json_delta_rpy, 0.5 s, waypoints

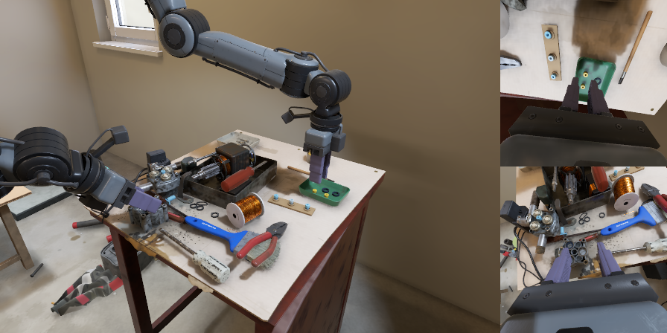R 288 53 81, 6 70 -71, 100 -9 0, 50. L 512 383 64, -1 0 -100, 2 100 0, 20. Base. Camera 768 -255 440, -51 72 -47, 81 59 1

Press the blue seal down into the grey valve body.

{"right": {"position": {"x": -0.8, "y": 3.9, "z": 0.0}, "rotation": {"roll": 0.3, "pitch": 0.1, "yaw": 0.0}}, "left": {"position": {"x": 22.5, "y": 31.4, "z": -14.3}, "rotation": {"roll": 0.2, "pitch": -0.3, "yaw": 0.0}}, "base": {"forward": -0.1, "left": -0.1, "turn_left": 0.0}}
